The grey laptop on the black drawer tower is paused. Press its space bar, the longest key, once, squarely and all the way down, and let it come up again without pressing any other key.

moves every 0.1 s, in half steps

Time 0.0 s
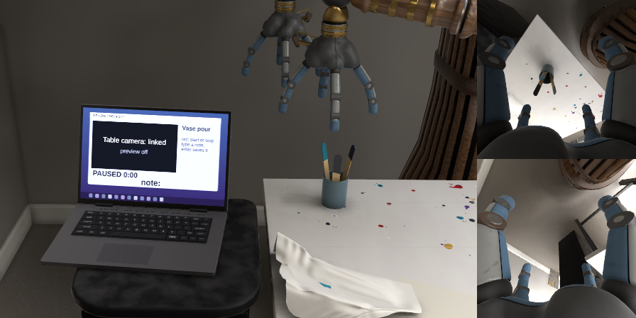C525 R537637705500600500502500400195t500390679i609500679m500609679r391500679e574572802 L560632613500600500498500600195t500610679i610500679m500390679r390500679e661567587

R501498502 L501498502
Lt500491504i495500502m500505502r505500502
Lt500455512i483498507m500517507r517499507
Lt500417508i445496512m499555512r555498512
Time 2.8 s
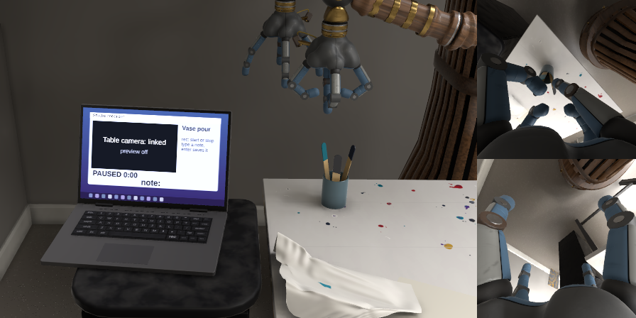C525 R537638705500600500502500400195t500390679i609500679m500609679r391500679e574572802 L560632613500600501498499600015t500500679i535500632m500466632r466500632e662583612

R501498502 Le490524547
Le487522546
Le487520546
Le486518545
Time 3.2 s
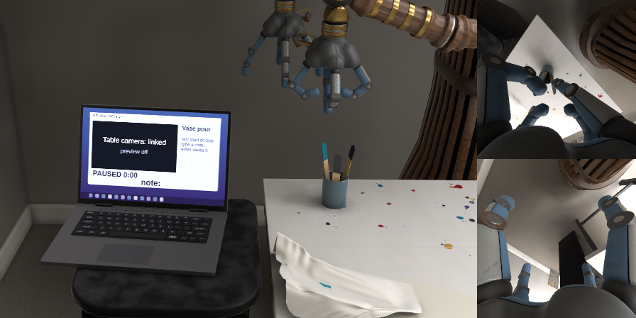C525 R537637705500600500502500400195t500390679i609500679m500609679r391500679e574572802 L560632613500600501498499600015t500500679i535500632m500466632r466500632e661587622

Le485516543
Le485516543
Le484514541
Le483514540
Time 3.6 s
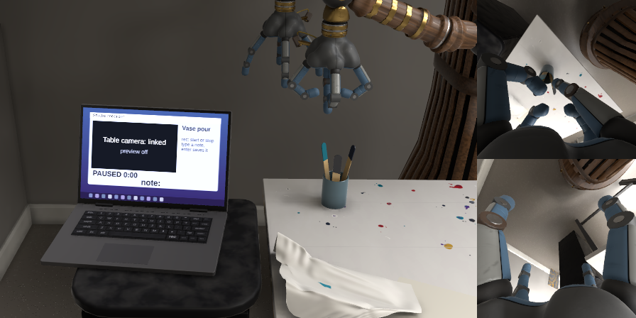C525 R537637705500600500502500400195t500390679i609500679m500609679r391500679e574572802 L560632613500600500498500600015t500500679i535500632m500466632r466500632e659591631

Le485512539
Le484510537
Le484508534
Le485508531
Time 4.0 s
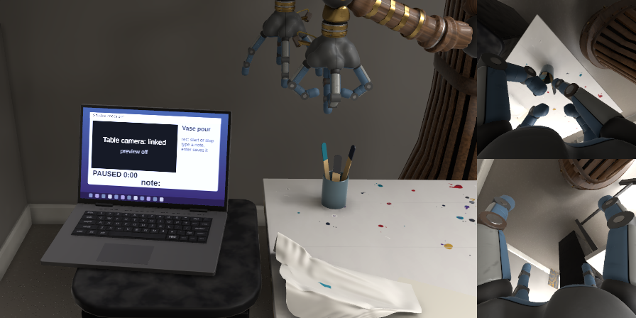C525 R537637705500600500502500400195t500390679i609500679m500609679r391500679e574572802 L560632613500600500498500600015t500500679i535500632m500466632r466500632e656593639

Le485508529
Le484508527
Le486506526
Le485504524
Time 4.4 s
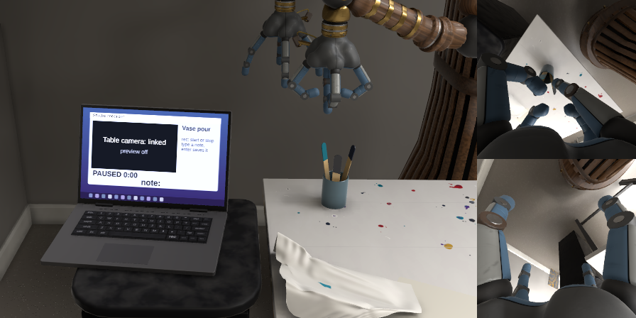C525 R537637705500600500502500400195t500390679i609500679m500609679r391500679e574572802 L560632613500600500498500600015t500500679i535500632m500466632r466500632e654594645

L498492501496500505500
L494480499490498511500
L488466493484496515500
L480454487480494520500
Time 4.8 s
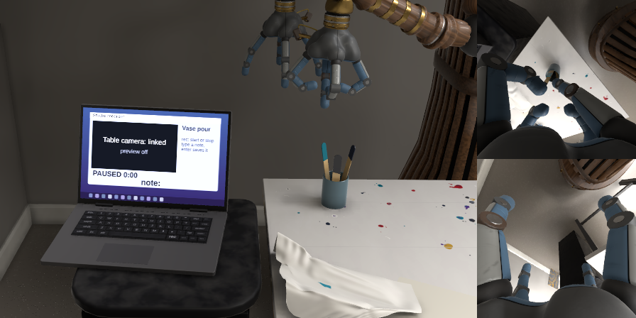C525 R537637705500600500502500400195t500390679i609500679m500609679r391500679e574572802 L557626611491599491495509600015t500500679i535500632m500466632r466500632e657593645

L467448479478494524500
L457444471479494526500
L445444464482494524500
L438446457484492520500
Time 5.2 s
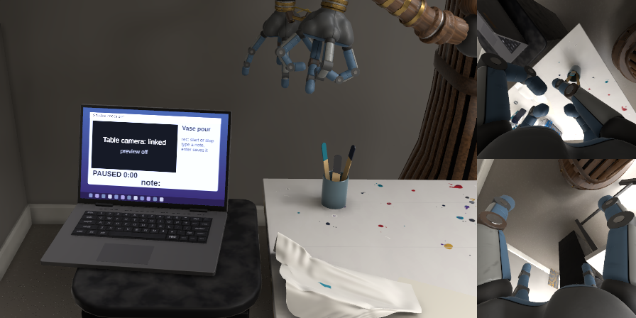C525 R537637705500600500502500400195t500390679i609500679m500609679r391500679e574572802 L546614603474594476488521597015t500500679i535500632m500466632r466500632e655594646

L432450454489492517500
L430452450493494514500
L427456450493494512500
L426460448495494510500
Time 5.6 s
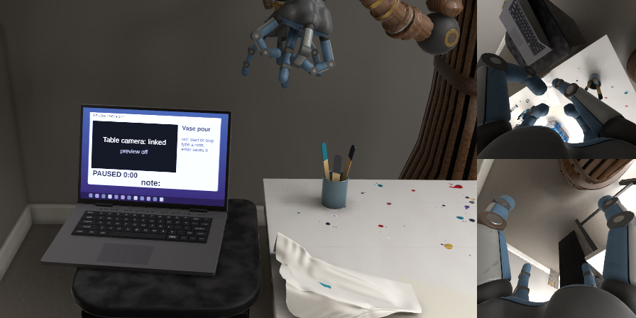C525 R537637705500600500502500400195t500390679i609500679m500609679r391500679e574572802 L529604591467590470481524595015t500500679i535500632m500466632r466500632e633595655

L426464448498494508500
L426466448500494507500
L425468447501494504500
L423472445502496503500
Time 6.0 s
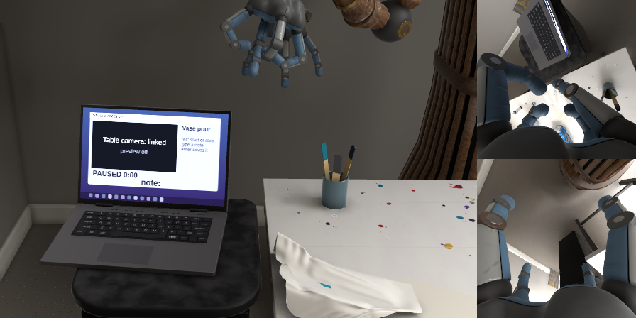C525 R537637705500600500502500400195t500390679i609500679m500609679r391500679e574572802 L512597579465589471476522595015t500500679i535500632m500466632r466500632e604589662

L422474446504496502500
L421474444504494502500
L420476443505494504500
L420480443507496503500
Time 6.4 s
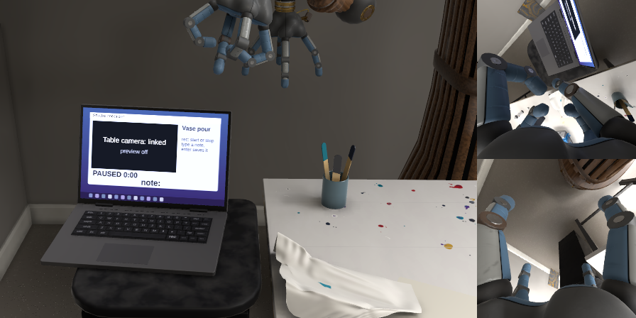C525 R537637705500600500502500400195t500390679i609500679m500609679r391500679e574572802 L493593566465590474472517594015t500500679i535500632m500466632r466500632e579577659

L420482443508496502500
L419484445510496501500
L418486444510496501500
L420490443508494502500
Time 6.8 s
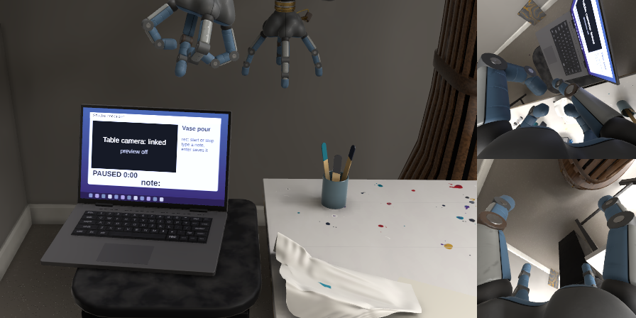C525 R537637705500600500502500400195t500390679i609500679m500609679r391500679e574572802 L475590552467592480469509595015t500500679i535500632m500466632r466500632e561560647

L421494444508494502500
L426498448508496502500
L432500454509496503500
L445504464507494503500
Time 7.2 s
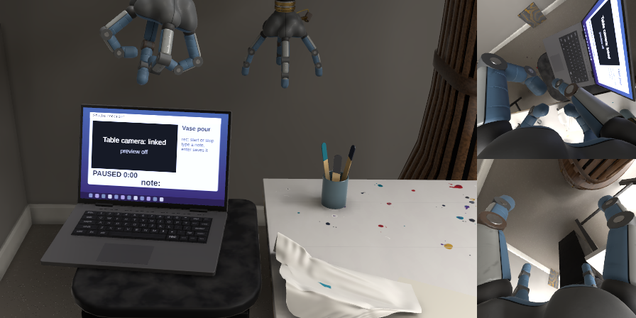C525 R537637705500600500502500400195t500390679i609500679m500609679r391500679e574572802 L458591541467593486465502594015t500500679i535500632m500466632r466500632e550542631

L460504476505496504500
L482500490
L497496499
L502498506
